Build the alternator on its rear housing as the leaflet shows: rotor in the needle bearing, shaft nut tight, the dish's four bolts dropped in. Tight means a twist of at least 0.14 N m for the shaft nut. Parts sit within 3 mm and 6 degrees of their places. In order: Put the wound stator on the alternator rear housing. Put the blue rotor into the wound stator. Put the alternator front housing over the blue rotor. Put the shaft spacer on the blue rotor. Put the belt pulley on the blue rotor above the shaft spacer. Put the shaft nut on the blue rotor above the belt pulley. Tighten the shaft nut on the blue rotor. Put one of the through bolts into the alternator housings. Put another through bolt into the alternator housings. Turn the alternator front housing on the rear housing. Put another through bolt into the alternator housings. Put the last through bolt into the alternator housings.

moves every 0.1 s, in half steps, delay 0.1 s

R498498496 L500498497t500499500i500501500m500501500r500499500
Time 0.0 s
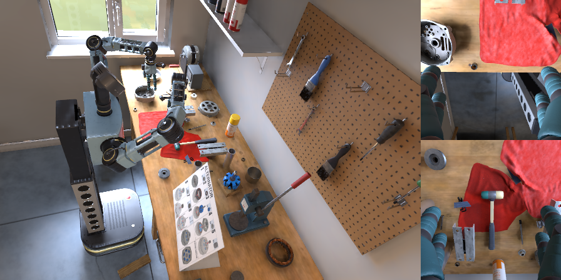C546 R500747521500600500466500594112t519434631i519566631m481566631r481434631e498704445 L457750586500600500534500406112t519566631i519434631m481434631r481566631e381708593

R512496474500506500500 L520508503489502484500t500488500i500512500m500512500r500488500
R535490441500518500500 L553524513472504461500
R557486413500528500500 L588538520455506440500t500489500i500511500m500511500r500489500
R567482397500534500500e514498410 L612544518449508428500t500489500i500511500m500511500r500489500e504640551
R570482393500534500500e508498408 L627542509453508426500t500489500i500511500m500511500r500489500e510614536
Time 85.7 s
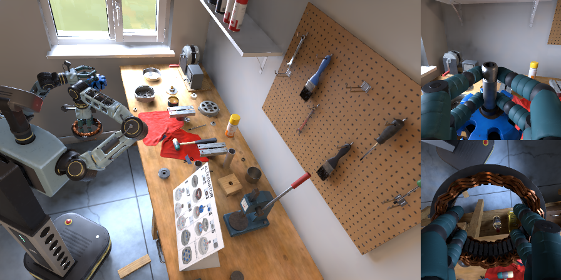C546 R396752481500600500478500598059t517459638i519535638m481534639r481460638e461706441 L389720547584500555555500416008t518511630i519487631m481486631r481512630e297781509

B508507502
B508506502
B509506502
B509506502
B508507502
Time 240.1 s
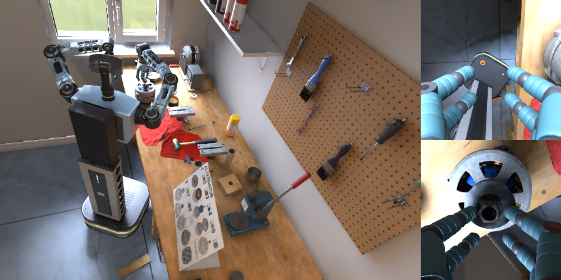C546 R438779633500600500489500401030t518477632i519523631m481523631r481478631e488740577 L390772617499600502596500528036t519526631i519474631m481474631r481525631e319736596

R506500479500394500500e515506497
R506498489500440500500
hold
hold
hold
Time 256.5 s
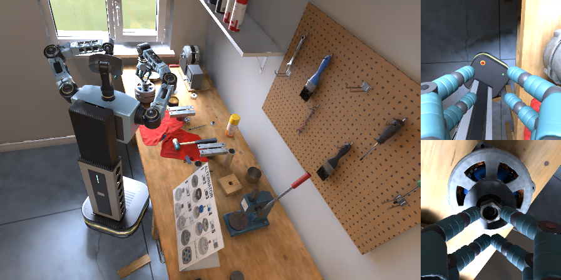C546 R439780636500600500427500432019t519482631i519517631m481507627r481493627e486739577 L390772617499600502596500528036t519526631i519474631m481474631r481525631e319736596

R526498502500656500500t500503499i500495499m500506502r500494502e509490495
R526498495500656500500
R525498491500656500500i500496499m500504501r500496501
R524500486500656500500i500494498m500502500r500499500
R519500482500656500500t500504499i500492498m500499500r500501500e523492490
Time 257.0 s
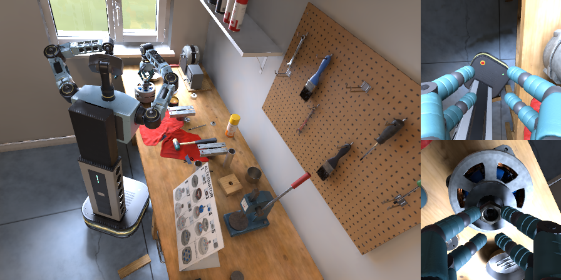C546 R444780637500600500406500535020t518481631i519518631m481513629r481487629e489738576 L390771617499600502596500528036t519526631i519474631m481474631r481525631e319736596

R517500478500656500500t500505499i500490497m500496499r500504499e524488488
R512498474500656500500t500506498i500489496m500495498r500505498e523486487
R508500473499656502500i500490496r500503499e521488489
R502500471499656502500t500505499i500492497m500499500r500501500e516486489
R496500472499656502500t500504499i500493498m500502501r500498501e512486491
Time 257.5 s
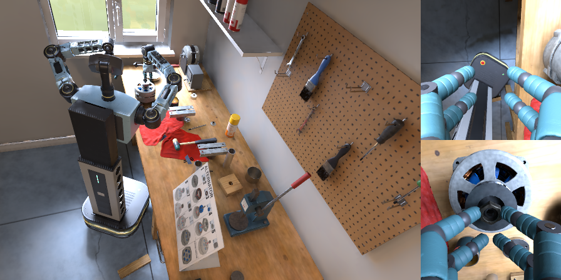C546 R446780633500600500489500599019t518482631i519517631m481509628r481490628e494736574 L390772617499600502596500528036t519526631i519474631m481474631r481525631e319736596

R492498474500656500500t500503499i500494498m500503501r500497501e506484492
R487498477500656500500m500504501r500497501e499484494
R482498481500656500500t500502499i500495498r500496501e492482497
R479500484500654500500r500498501e487482497
R477498490499654502500t500504499i500492498m500498500r500501500e483482499
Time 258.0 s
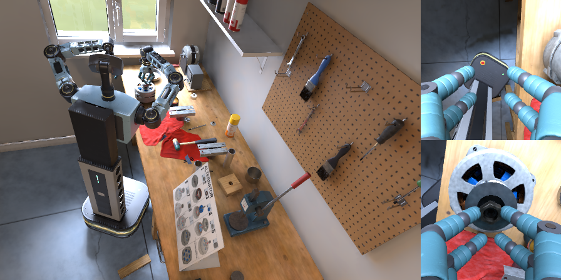C546 R445780629500600500584500554020t518482631i519518631m481512629r481487629e496732572 L390772617499600502596500528036t519526631i519474631m481474631r481525631e319736596

R476500494499656502500t500507498i500488496m500494498r500506498e476482502
R480498500500630500500t500508498i500486495m500493497r500508497
R488498499500582500500t500507498m500495498r500506498
R494498498500538500500t500505499i500489497m500499500r500501500
Rt500504499i500491497m500503501r500497501
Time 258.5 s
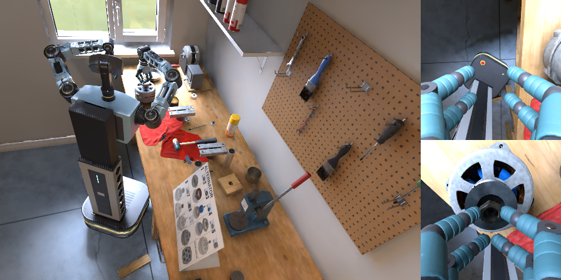C546 R440780628500600500592500462019t518482631i519518631m481507627r481492627e492729572 L390772617499600502596500528036t519526631i519474631m481474631r481525631e319736596

Rt500503499i500493498m500505502r500495502
Rt500502499i500495498m500506502r500494502
R501498496500492500500i500497499m500504501r500496501
R509498495500452500500t500501500i500499500m500499500r500501500
R516498492500404500500t500499500i500501500m500497499r500503499
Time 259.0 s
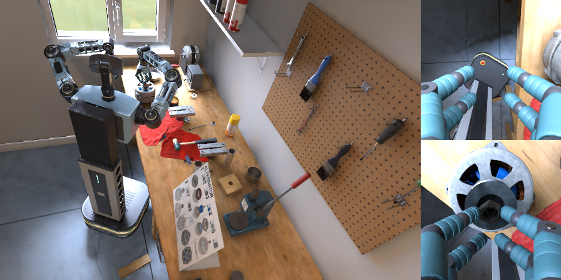C546 R440780628500600500591500457020t518481631i519518631m481512629r481487629e492728572 L390772617499600502596500528036t519526631i519474631m481474631r481525631e319736596

R524500496502368501500t500497500i500503500m500499499r500500499e520516500
R526500500502352501500t500495500i500504499m500502499r500497499
R525500507502346501500i500503500m500503500
R523498510500344500500t500499500r500498500
R519500515501344498500m500505501r500496501e499520507
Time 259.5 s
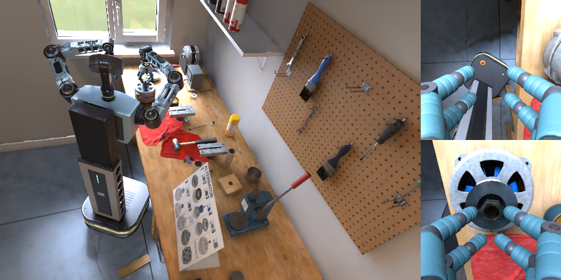C546 R444780628499600500592501539029t518477631i519523631m481512628r481486628e496732572 L390771617499600502596500528036t519526631i519474631m481474631r481525631e319736596

R515500517501344498500m500507502r500494502e494516508
R511500519500344500500m500508502r500493502e488512509
R505498519500344500500r500494502
R500500523500344500500m500504501r500496501
R494500521502344501500m500503501
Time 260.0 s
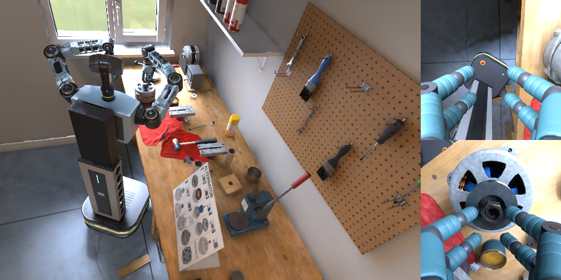C546 R447780632500600500506500600030t518477631i519523631m481520630r481480630e495735573 L390771617499600502596500528036t519526631i519474631m481474631r481525631e319736596

R488500519502344501500e471512515
R486500515502344501500t500499500r500499500e473510512
R481498511503344500500e471506511
R479498507503346500500e474508510
R476498502500346500500e473508509
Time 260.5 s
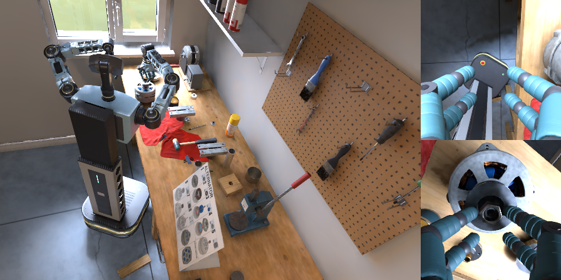C546 R444780637499600500413500550030t518477631i519523631m481523631r481478631e490738576 L390772617499600502596500528036t519526631i519474631m481474631r481525631e319736596

R477500497500344500500e479510507
R477500490500344500500e486510505
R478500486502344501500e493506502
R482498481502344501500
R487498477502344501500
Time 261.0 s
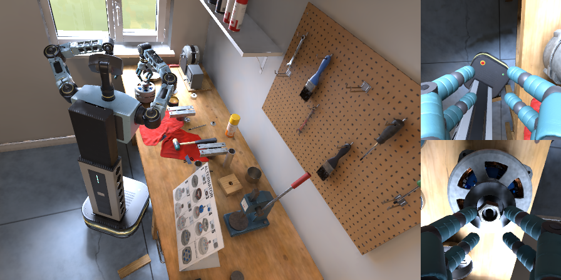C546 R439780636500600499416499445031t518476631i519523631m481523631r481477631e486739577 L390772617499600502596500528036t519526631i519474631m481474631r481525631e319736596

R492498474502344501500
R497500475502346501500e514506498
R502500474500346500500e515504497
R505498474501354498500e519504495
R506498479500394500500e511504499
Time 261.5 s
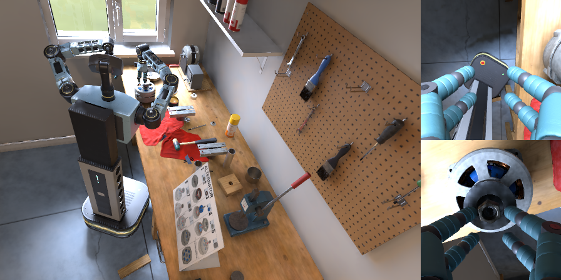C546 R438780632500600500511500401031t518476631i519523631m481523631r481477631e489741577 L390772617499600502596500528036t519526631i519474631m481474631r481525631e319736596

R504498488500440500500
hold
hold
hold
hold
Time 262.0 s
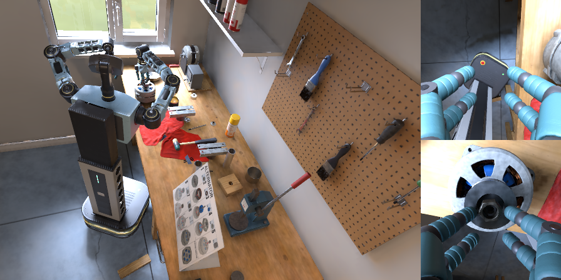C546 R438780630500600500556500417031t518476631i519523631m481523631r481477631e491741577 L390772617499600502596500528036t519526631i519474631m481474631r481525631e319736596

Rt500504500i500494500m500495500r500504500
hold
R502500497t500504500r500504500
Rt500503499i500494498m500494498r500505499
Rt500511496i500482492m500484493r500516494
Rt500518492i500472486m500475487r500525488
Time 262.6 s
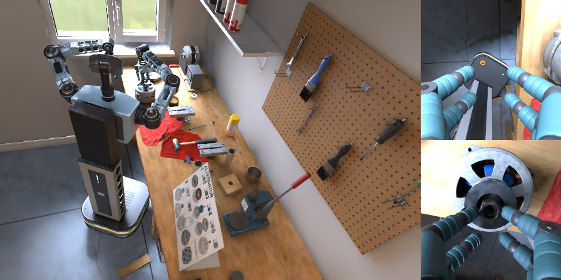C546 R438780630500600500556500417024t518479631i519519632m481518631r481481631e491741577 L390772617499600502596500528036t519526631i519474631m481474631r481525631e319736596

R500498500500526500500t500517493i500474488m500479490r500521490
R498498509500574500500t500517494i500475489m500488495r500512494
R498498516500618500500t500515495i500477490m500491497r500509496
R500498520500644500500e479492504
R504498521500652500500t501513496i500479491m500493497r500508497e480488503
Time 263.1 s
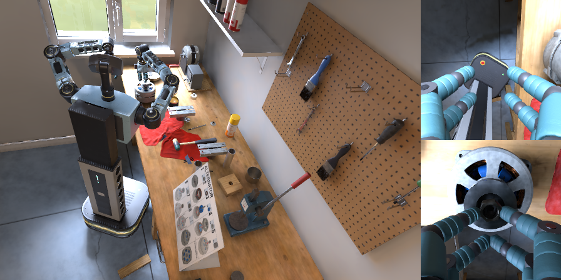C546 R437780632500600499527499404020t518481630i519517631m481505626r481494626e489741577 L389772617499600502596500528036t519526631i519474631m481474631r481525631e319736596

R510498520501654498500t501512496i500481492m500495497r500506497
R515498517501656498500t501511496i500483493m500497498r500504498
R519498515501656498500t500510497i500484494m500498499r500503499
R523498510500656500500i500485495m500499499r500502499e500492497
R524498506500656500500t500508498i500486495m500499500
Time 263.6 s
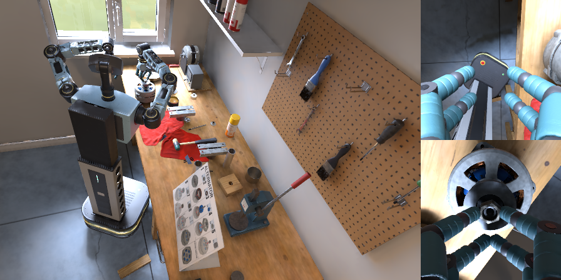C546 R439780636500600500427500432019t519481630i519517630m481506626r481493627e486740577 L390772618499600502596500528036t519526631i519474631m481474631r481525631e319736596

R524498501500656500500r500501499
R525498497500656500500i500487495m500499500r500501500
R527498491500656500500t500507498i500488496m500500501r500499500e521494493
R524498486500656500500t500506498i500489496m500501500e523488490
R520498480500656500500i500490497m500502501r500499501
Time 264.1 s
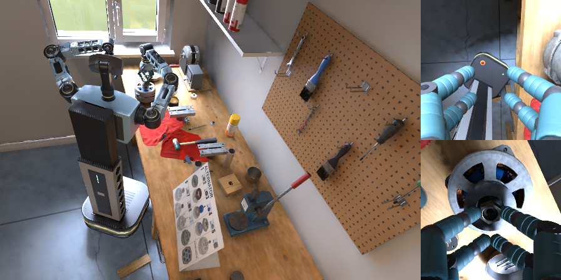C546 R444780637500600500406500535019t518482630i519517631m481506627r481492627e489739576 L390772618499600502596500528036t519526631i519474631m481474631r481525631e319736596

R517498478500656500500t501505499i500491497r500498501
R514500475500656500500m500502501
R508500473500656500500e519486489
R502500471499656502500t500504499m500502500e517484488
R496500472499656502500i500492498r500498501e511482489
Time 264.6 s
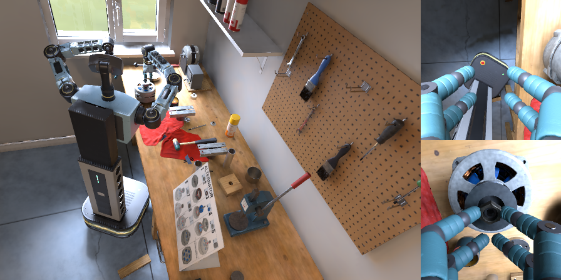C546 R447780633500600500489500599020t519482630i519517631m481509628r481490628e495736574 L390772617499600502596500528036t519526631i519474631m481474631r481525631e319736596

R492500474499654502500t500503499i500493498m500502501e506484492
R487500477500654500500e499484494
R482498481500656500500t500504499i500492497e492484497
R478500486500656500500e486482499
R477498490499656502500e482482501
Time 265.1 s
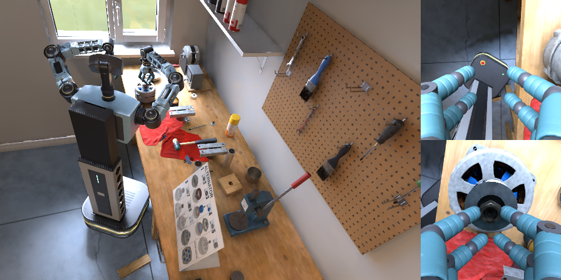C546 R445780629500600500584500555020t519481630i519518631m481511629r481488629e496732572 L390772617499600502596500528036t519526631i519474631m481474631r481525631e319736596

R476498494499656502500e478482503
R481498498500630500500e478486503
R488500499500582500500
R494498498500538500500
hold
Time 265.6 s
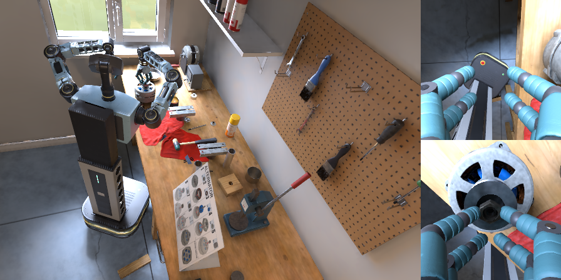C546 R440780628500600500592500461020t519482630i519518631m481511629r481488629e493729572 L390772617499600502596500528036t519526631i519474631m481474631r481525631e319736596

Rt500502500i500495499m500502501r500497501
hold
R501500496500492500500i500496499m500502500r500498500
R509500495500452500500t500501500i500498500m500500499r500501500
R516500495500404500500t500499500i500501500
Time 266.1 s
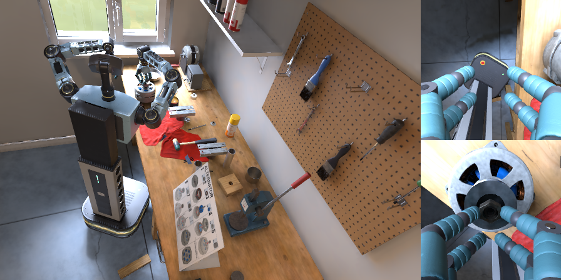C546 R440780628500600500590500457020t519481631i519518631m481512630r481486630e492729572 L390771617499600502596500528036t519526631i519474631m481474631r481525631e319736596

R524500496500366500500t500497500i500503500m500502500r500499500e519520502
R526500500500350500500t500496499i500504499m500504500r500497499e517518501
R525500504502346501500i500502499r500496499e513516503
R523500510500346500500t500499500m500502500r500497500e508518503
R519498515500344500500t500501500m500505501r500496501e499520507
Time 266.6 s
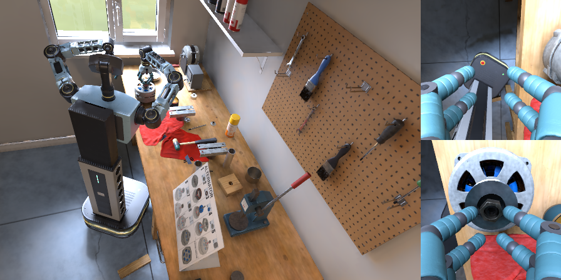C546 R444780628500600500592500540028t519477630i519522631m481515629r481485629e496732572 L390771617499600502596500528036t519526631i519474631m481474631r481525631e319736596

R515498517500344500500t500501500i500501500m500506501r500495501e495522509
R510500520502344501500t500500501r500495501e487518513
R504500521502344501500m500504501r500496501
R500500520502344501500t500499500
R495498519500344500500m500502501r500498501
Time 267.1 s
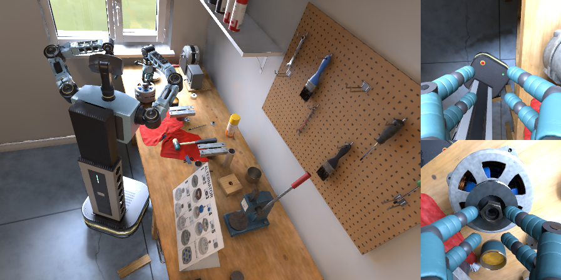C546 R447780633499600500506500600029t519477631i519523631m481521630r481479630e495736574 L390772617499600502596500528036t519526631i519474631m481474631r481525631e319736596

R489500517501344498500e472512514
R485500516503344500500e469506514
R480500513502344501500e473508509
R479498507502344501500e473510512
R476498502500344500500e474508508
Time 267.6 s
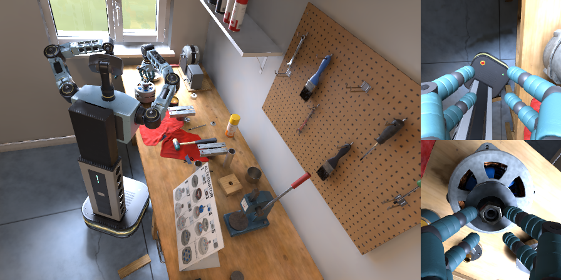C546 R444780637500600500413500550030t519477631i519523631m481523631r481478631e490738576 L390772617499600502596500528036t519526631i519474631m481474631r481525631e319736596

R477500497503344500500e478504508
R477500490503346500500
R480498487502346501500
R482498481500344500500
R487498477500344500500e502506501
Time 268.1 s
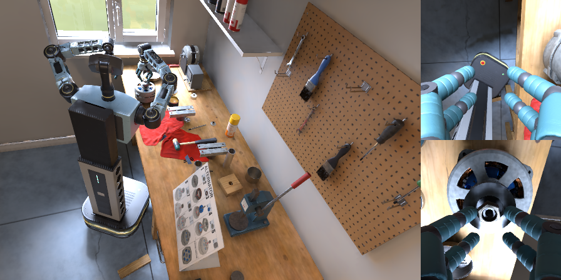C546 R439780636500600500416500445030t519477631i519523631m481523631r481478631e487740577 L390772617499600502596500528036t519526631i519474631m481474631r481525631e319736596

R491500473500344500500e508504499
R496500472502344501500e518504496
R501500473502344501500e517506498
R507498475500352500500
R506498482500394500500
